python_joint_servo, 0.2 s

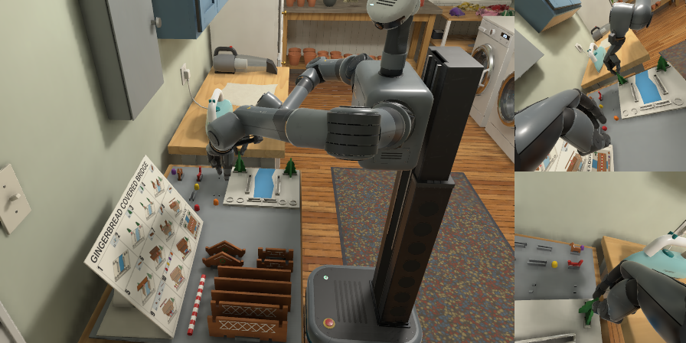R joints 38 69 -61 132 28 -76 110, 532 -157 891, 5 26 -96, 88 -47 -8, 0, tips 17 37 123, 24 54 124, 6 45 63, -14 43 56. L joints 107 86 -107 124 119 -36 -22, 532 156 1007, -1 -1 -100, -43 90 0, 18, tips 17 -29 124, 25 -64 125, 6 -64 124, -13 -40 67. Torso joints 641. Base. Camera 347 1065 1638, 8 -82 -56, -100 -9 -1
right.servo_j([0.667, 1.196, -1.064, 2.300, 0.492, -1.334, 1.921])
right.gripper.move(0.000)
right.move_thumb(0.017, 0.037, 0.123)
right.move_index(0.024, 0.054, 0.124)
right.move_middle(0.006, 0.045, 0.063)
right.move_ring(-0.014, 0.043, 0.056)
left.servo_j([1.872, 1.509, -1.868, 2.158, 2.074, -0.634, -0.383])
left.gripper.move(0.018)
left.move_thumb(0.017, -0.029, 0.124)
left.move_index(0.025, -0.064, 0.125)
left.move_middle(0.006, -0.064, 0.124)
left.move_ring(-0.013, -0.040, 0.067)
torso.move(0.641)
base.move(0.000, 0.000, 0.000)

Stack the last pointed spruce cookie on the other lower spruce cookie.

right.servo_j([0.659, 1.189, -1.072, 2.293, 0.476, -1.327, 1.924])
right.move_thumb(0.020, 0.046, 0.120)
right.move_index(0.023, 0.046, 0.121)
right.move_ring(-0.013, 0.043, 0.056)
left.move_thumb(0.017, -0.030, 0.123)
left.move_ring(-0.013, -0.039, 0.067)
